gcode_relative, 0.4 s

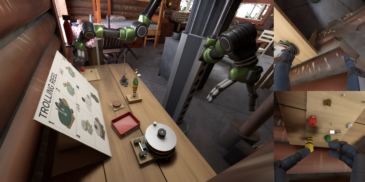R 710 -340 940, 41 8 -91, -14 99 3, 42, tips 0 -30 130, 12 29 131, -12 29 130. L 308 471 1034, 21 17 -96, -66 75 -1, 126, tips 0 75 145, 12 -74 147, -12 -74 147. Base. Camera 826 556 1318, -48 -65 -59, -83 54 9

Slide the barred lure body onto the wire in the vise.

T1 G91 G1 X30.0 Y-21.9 Z-11.9 A-0.9 B-0.5 C-1.4 S41.6
T2 G91 G1 X-0.1 Y-0.4 Z0.2
